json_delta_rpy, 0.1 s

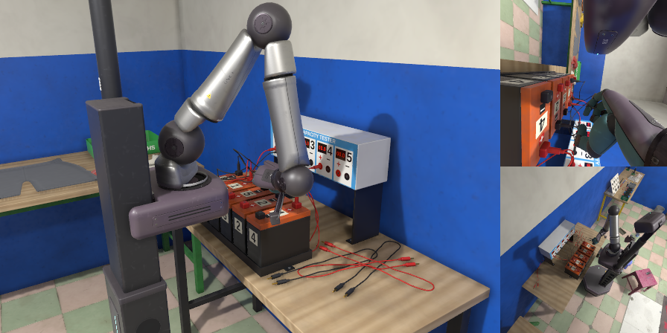R 317 -35 1075, 68 52 -52, -50 84 19, 8, tips 17 30 106, 18 63 108, 6 43 74, -10 40 66, -21 40 59. Base. Camera -309 -933 1502, 49 81 -32, 85 -53 -2

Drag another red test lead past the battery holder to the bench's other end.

{"arm": {"position": {"x": 0.6, "y": -14.5, "z": 3.4}, "rotation": {"roll": -0.9, "pitch": 2.9, "yaw": -5.4}, "grip": 0.09}}
